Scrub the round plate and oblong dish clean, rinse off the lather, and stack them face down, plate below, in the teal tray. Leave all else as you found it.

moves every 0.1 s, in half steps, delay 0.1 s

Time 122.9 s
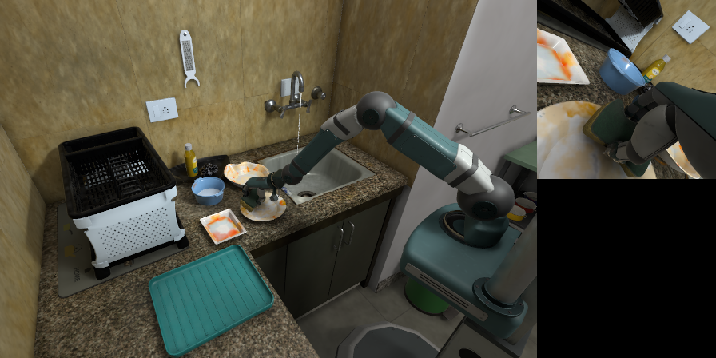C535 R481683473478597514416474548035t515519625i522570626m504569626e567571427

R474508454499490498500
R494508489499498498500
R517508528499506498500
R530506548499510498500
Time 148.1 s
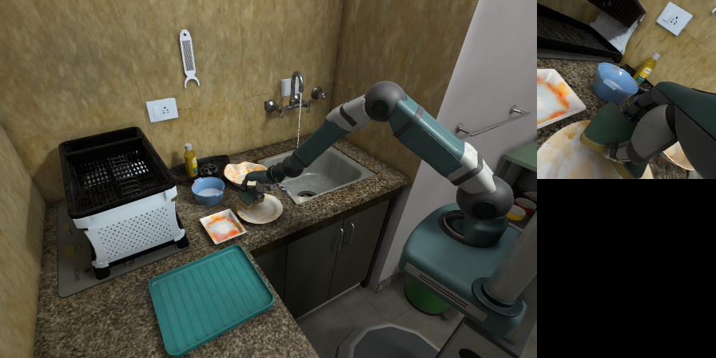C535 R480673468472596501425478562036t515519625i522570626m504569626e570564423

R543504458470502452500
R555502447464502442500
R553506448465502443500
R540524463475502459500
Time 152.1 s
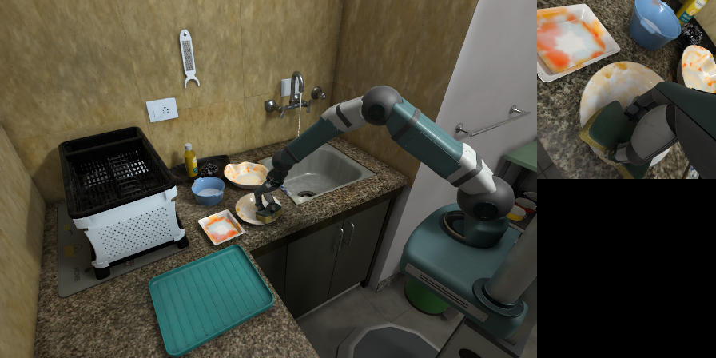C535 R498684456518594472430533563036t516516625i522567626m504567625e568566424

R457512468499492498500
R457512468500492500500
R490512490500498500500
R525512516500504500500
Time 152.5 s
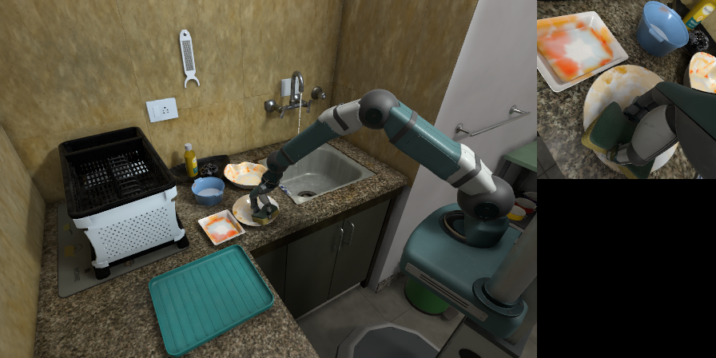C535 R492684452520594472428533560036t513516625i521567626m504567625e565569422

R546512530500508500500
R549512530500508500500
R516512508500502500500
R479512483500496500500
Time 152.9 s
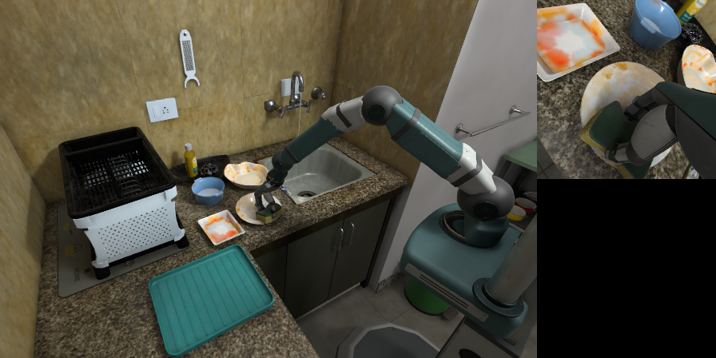C535 R498684456518594471430533563036t516516625i522567626m504567625e568566424

R458512469500492500500
R455512469500492500500
R488512491500498500500
R527512515500504500500
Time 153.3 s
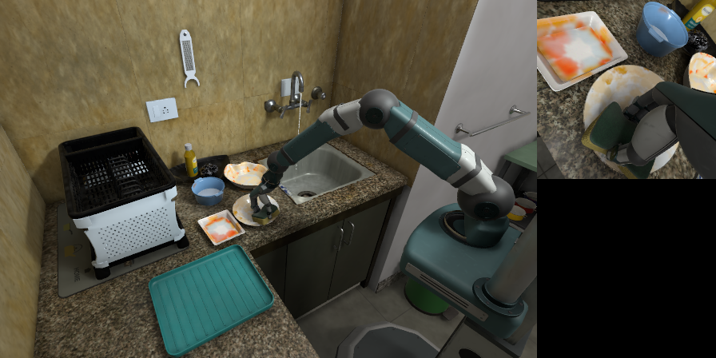C535 R492684452520594472427533560036t513516625i521567626m504567625e565569422

R548510528500508500500
R549512530499510498500
R515512509499502498500
R479512483500494500500
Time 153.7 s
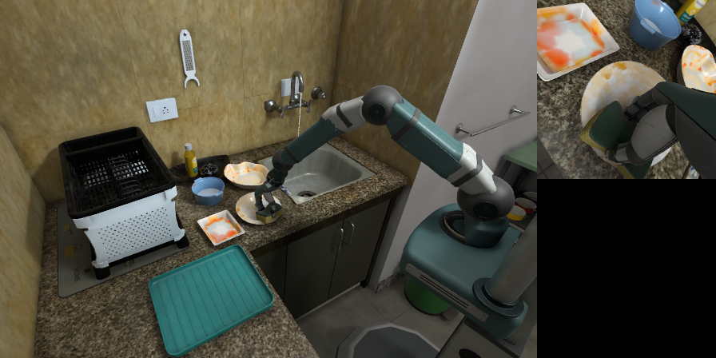C535 R498684456518594471430533563036t516516625i522567626m504567625e568566424

R457512468500490500500
R455512469500492500500
R488512491500498500500
R524504514500504500500
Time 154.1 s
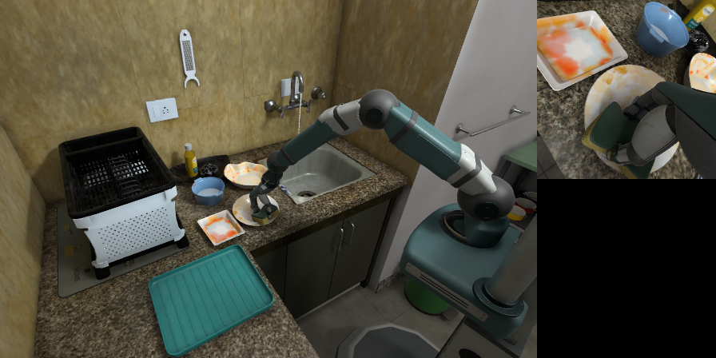C535 R492684452520594472427533560035t513516625i521567626m504567625e565569422

R528468516500506500500
R515434509
R503440500
hold
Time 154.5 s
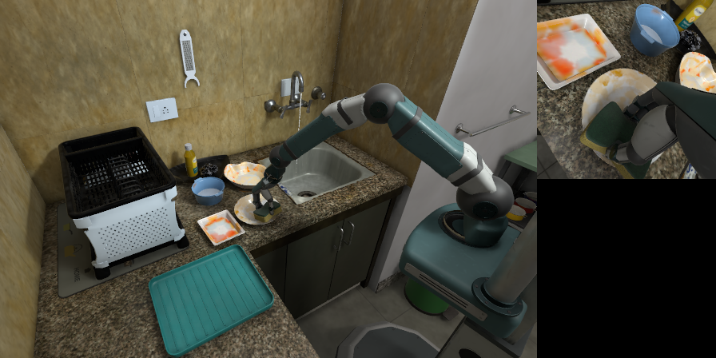C535 R495677454519594471429533562037t515517625i522569626m504569626e569563421

R498498501
hold
hold
hold
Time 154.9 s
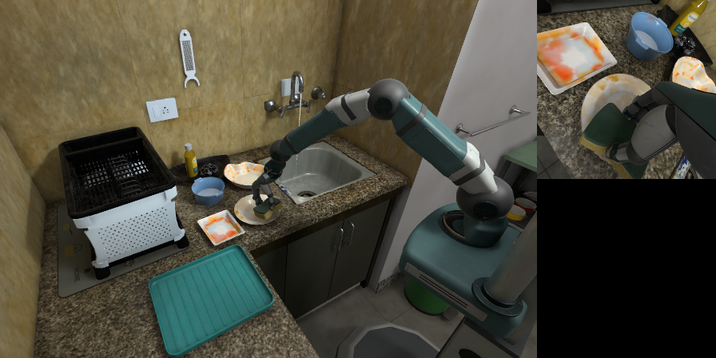C535 R495674454519594471429533562036t515518625i522569626m504569626e570562421

hold
hold
R524496501515492519500
R547494504531484539500
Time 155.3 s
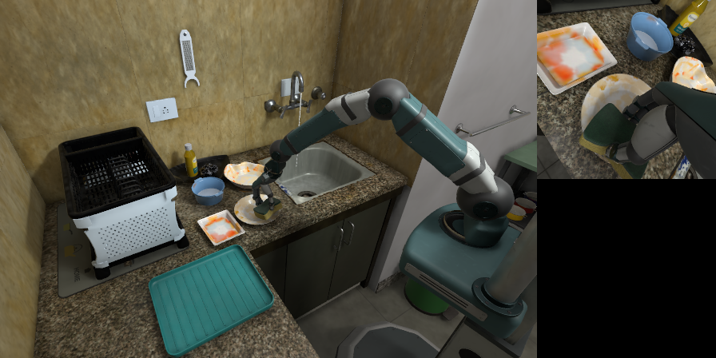C535 R495674454519594472429533562036t515518625i522569626m504569626e570562421

R561492503540482547500
R558496503540484545500
R548512503537488537500
R536526500529492528500
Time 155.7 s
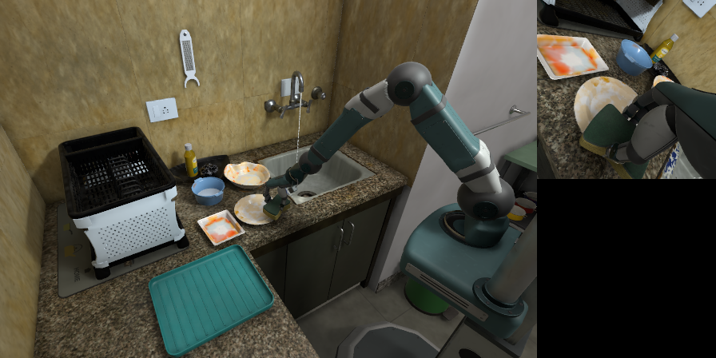C535 R505673455492600497418495556036t515518625i522569626m504569626e579551418

R517530492518492516500
R497528480508492504500
R484518467503490500500
R478504459502488499500
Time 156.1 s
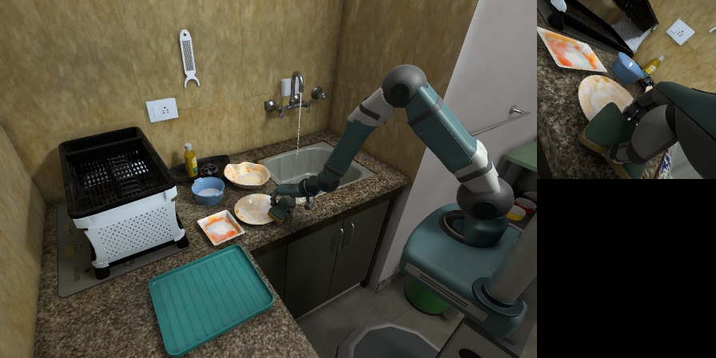C535 R508678454479597511416476549036t515518625i522569626m504569626e577554420

R482474468502490499500
R490450480502494499500
R497458490
hold
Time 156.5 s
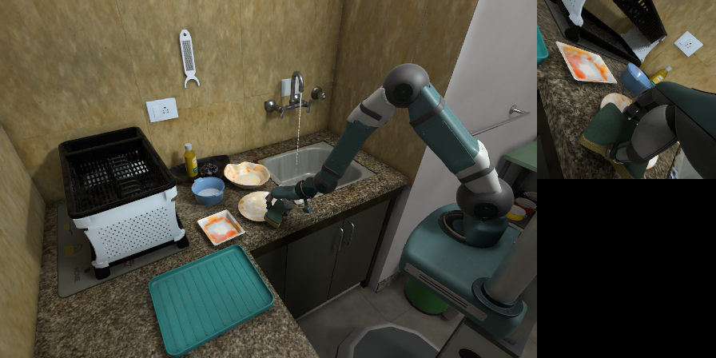C535 R505674448479597511413476543036t515518625i522569626m504569626e578551415

hold
hold
hold
R469502529501502502500
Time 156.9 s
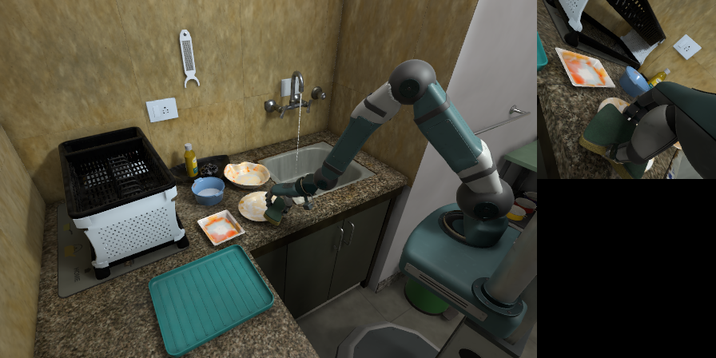C535 R505672447479597511413476543036t515518625i522569626m504569626e579549415

R437504560501506502500
R424504575501506502500
R426502574502506503500
R427502573501506504500
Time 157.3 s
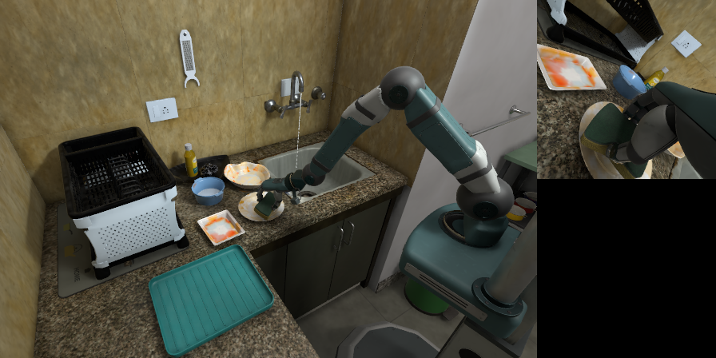C535 R494673457478597512414475545036t515518625i522569626m504569626e575555419

R430506573501506504500
R445524559
R463540540
R482552519501500502500
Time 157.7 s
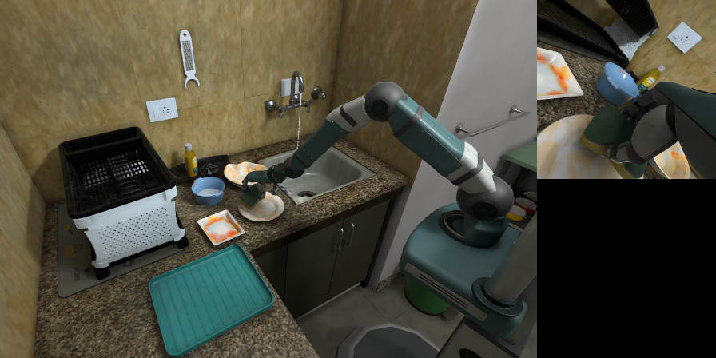C535 R480675471477596513416473548036t515518625i522569626m504569626e569566424

R497554505501500502500
R511538494
R518522484
R505516468499496498500
